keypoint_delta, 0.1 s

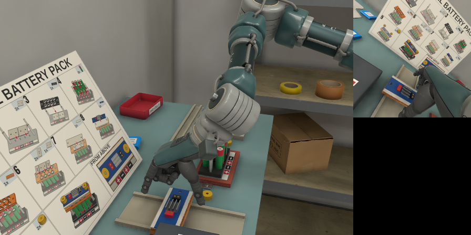R -8 454 581, 0 100 1, -95 0 30, 72, tips 15 -12 123, 16 106 124, 6 44 79, -10 40 66, -21 39 59. Base. Camera 517, 0 44 90, 100 0 0

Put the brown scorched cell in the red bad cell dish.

Rt500499500i499500500m501499495r500500500l500500499 B500500500
